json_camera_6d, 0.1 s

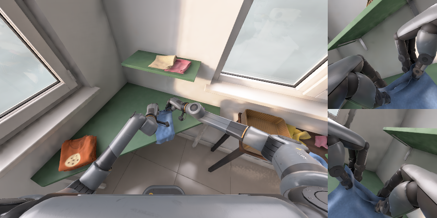R 27 -6 753, -44 36 82, -50 -86 12, 0, tips 16 37 125, 24 51 125, 6 50 125, -13 48 121. L -45 15 734, 11 17 98, 11 98 -18, 0, tips 16 -36 124, 24 -50 125, 6 -52 126, -13 -48 121. Base. Head 0 50. Camera 1522, 0 -64 -77
{"right": {"position": [0.027, -0.006, 0.753], "rotation": [-0.749, 0.357, -0.558, -0.496, -0.861, 0.115], "gripper": 0.000, "thumb": [0.016, 0.037, 0.125], "index": [0.024, 0.051, 0.125], "middle": [0.006, 0.050, 0.125], "ring": [-0.013, 0.048, 0.121]}, "left": {"position": [-0.045, 0.015, 0.734], "rotation": [0.988, -0.125, -0.095, 0.106, 0.978, -0.179], "gripper": 0.000, "thumb": [0.016, -0.036, 0.124], "index": [0.024, -0.050, 0.125], "middle": [0.006, -0.052, 0.126], "ring": [-0.013, -0.048, 0.121]}, "base": [0.000, 0.000, 0.000], "head": [0.001, 0.881]}

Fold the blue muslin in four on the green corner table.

{"right": {"position": [0.022, -0.008, 0.774], "rotation": [-0.752, 0.356, -0.555, -0.493, -0.862, 0.114], "gripper": 0.000, "thumb": [0.021, 0.070, 0.110], "index": [0.022, 0.031, 0.116], "middle": [0.006, 0.039, 0.120], "ring": [-0.013, 0.049, 0.121]}, "left": {"position": [-0.051, 0.013, 0.756], "rotation": [0.988, -0.124, -0.095, 0.106, 0.978, -0.179], "gripper": 0.000, "thumb": [0.020, -0.068, 0.110], "index": [0.022, -0.031, 0.116], "middle": [0.006, -0.041, 0.120], "ring": [-0.013, -0.048, 0.121]}, "base": [0.000, 0.000, 0.000], "head": [0.001, 0.881]}
